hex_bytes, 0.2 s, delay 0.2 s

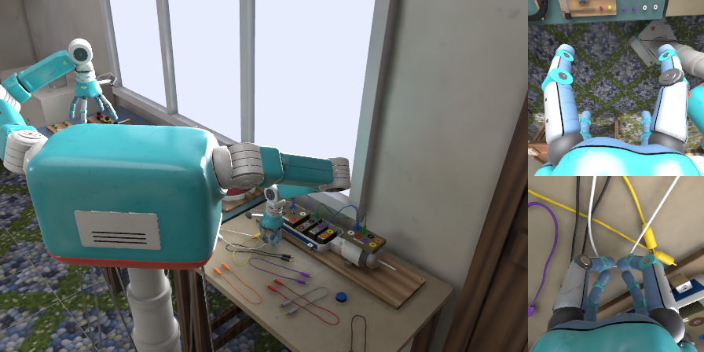R 32 1023 1294, -12 99 1, 63 7 77, 20, tips 0 -12 120, 11 0 118, 0 22 123, -22 0 123. L -560 573 1369, 0 100 0, 100 0 -5, 126, tips 0 73 123, 73 0 123, 0 -73 123, -73 0 123. Base. Camera 1046, 1 50 87, 100 -2 0

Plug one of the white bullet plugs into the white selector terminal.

8BC7B67F2800800800823800800800800800800800800800800800800800800800800800800000800800800800800800800800800800800800800800800
